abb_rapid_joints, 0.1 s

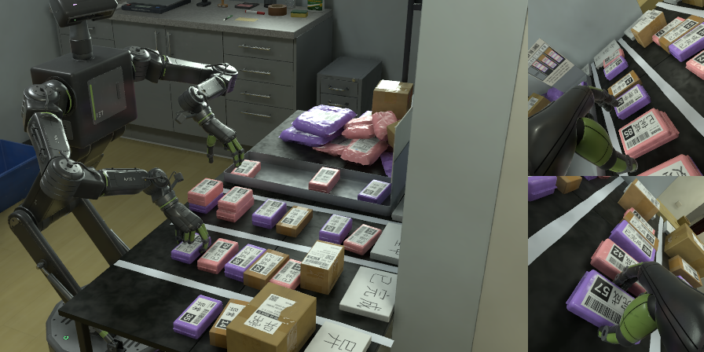R joints 69 40 -104 109 23 -66 90, 470 -136 29, 1 -2 -100, 100 2 1, 61, tips 15 8 124, 24 84 125, 6 84 125, -10 43 56, -22 42 51. L joints 68 46 -80 132 33 -90 83, 433 133 181, 8 0 -100, -100 -2 -8, 85, tips 14 3 124, 24 -96 126, 7 -97 125, -10 -40 66, -22 -39 60. Torso joints 413. Base. Camera 1416 -1481 1073, -41 79 -45, 89 45 -2
T_ROB_R: MoveAbsJ [68.5,40.0,-104.2,108.7,23.4,-65.7,89.9], vmax, fine, tool0;
T_ROB_R: g_MoveTo 60.9;
T_ROB_R: Set_thumb [14.9,7.9,124.3];
T_ROB_R: Set_index [23.6,83.8,125.4];
T_ROB_R: Set_middle [5.8,83.8,125.1];
T_ROB_R: Set_ring [-10.0,43.3,55.6];
T_ROB_R: Set_little [-21.9,41.9,50.5];
T_ROB_L: MoveAbsJ [68.0,45.9,-80.2,131.6,33.1,-90.4,82.6], vmax, fine, tool0;
T_ROB_L: g_MoveTo 84.6;
T_ROB_L: Set_thumb [14.5,3.1,124.4];
T_ROB_L: Set_index [23.7,-96.4,125.7];
T_ROB_L: Set_middle [6.7,-96.5,125.3];
T_ROB_L: Set_ring [-10.2,-40.1,66.2];
T_ROB_L: Set_little [-21.7,-38.6,59.8];
Set_torso [413.1];
Set_base [0.0,0.0,0.0];

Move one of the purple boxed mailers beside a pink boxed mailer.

T_ROB_R: MoveAbsJ [69.6,38.7,-104.8,104.9,24.8,-63.2,89.0], vmax, fine, tool0;
T_ROB_R: g_MoveTo 46.1;
T_ROB_R: Set_thumb [16.4,43.0,117.3];
T_ROB_R: Set_index [22.4,66.8,123.4];
T_ROB_R: Set_middle [5.4,65.7,121.1];
T_ROB_R: Set_ring [-10.1,43.6,55.5];
T_ROB_R: Set_little [-21.5,41.9,50.5];
T_ROB_L: MoveAbsJ [68.0,46.0,-80.3,131.6,33.0,-90.3,82.6], vmax, fine, tool0;
T_ROB_L: g_MoveTo 84.9;
T_ROB_L: Set_thumb [14.5,3.7,124.4];
T_ROB_L: Set_index [23.7,-96.8,125.6];
T_ROB_L: Set_middle [6.7,-97.4,125.3];
T_ROB_L: Set_ring [-10.3,-40.1,66.1];
T_ROB_L: Set_little [-21.4,-38.6,59.9];
